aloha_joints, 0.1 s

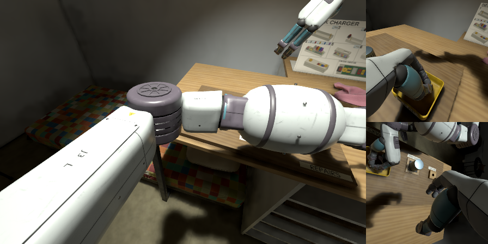R joints 4 123 36 90 -46 74 68, 755 -449 281, 53 -19 -83, -40 81 -43, 90, tips 21 3 153, 30 113 154, 6 113 154. L joints 117 -20 -92 89 31 -90 140, 576 -519 53, 19 -58 -80, -95 -32 1, 0, tips 23 -49 151, 26 -65 153, 9 -56 79. Torso joints 280. Base. Camera 260 -10 434, 72 -9 -69, -12 -99 0
[2.036, -0.345, -1.604, 1.559, 0.538, -1.566, 2.449, 0.00, 0.023, -0.049, 0.151, 0.026, -0.065, 0.153, 0.009, -0.056, 0.079, 0.069, 2.150, 0.637, 1.563, -0.810, 1.285, 1.186, 0.76, 0.021, 0.003, 0.153, 0.030, 0.113, 0.154, 0.006, 0.113, 0.154, 0.280, 0.000, 0.000, 0.000]

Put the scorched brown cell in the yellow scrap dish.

[2.014, -0.344, -1.599, 1.557, 0.518, -1.569, 2.439, 0.04, 0.022, -0.038, 0.153, 0.024, -0.076, 0.155, 0.009, -0.055, 0.083, 0.065, 2.150, 0.636, 1.562, -0.810, 1.283, 1.184, 0.76, 0.021, 0.003, 0.153, 0.030, 0.113, 0.154, 0.006, 0.113, 0.154, 0.282, 0.000, 0.000, 0.000]
